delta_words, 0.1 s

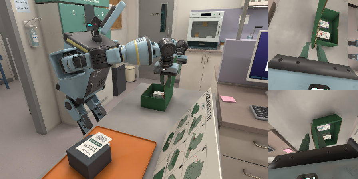R 166 312 790, 10 96 25, -91 -1 41, 26. L 296 332 1090, -28 77 -57, -91 -3 41, 26. Base. Camera 506, 0 40 92, 100 1 0

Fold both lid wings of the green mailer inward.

R right 0 close 26 L right 0 tipaway 0 close 26 B500500500
